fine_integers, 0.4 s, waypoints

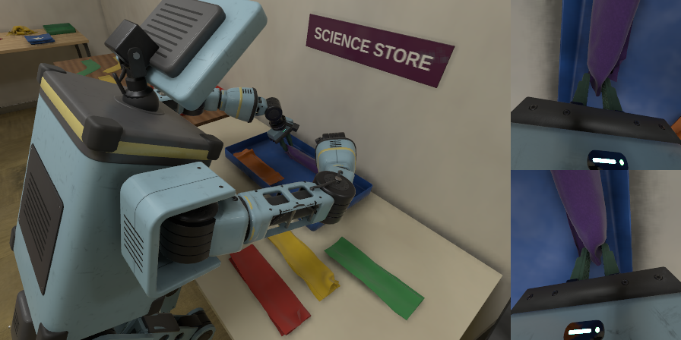R 728 -140 31, 40 8 -91, 91 -5 40, 22. L 743 115 31, 39 -14 -91, -91 6 -40, 22. Base. Camera -72 -565 714, 53 58 -62, 75 -66 2
72776,-14034,3065,20594,19964,5233,2196,74281,11520,3073,-19500,21321,-5487,2244,0,0,0

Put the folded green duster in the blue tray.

72795,-14053,3144,20626,19991,5126,2196,74382,11569,3217,-19501,21318,-5485,2244,-15,14,0
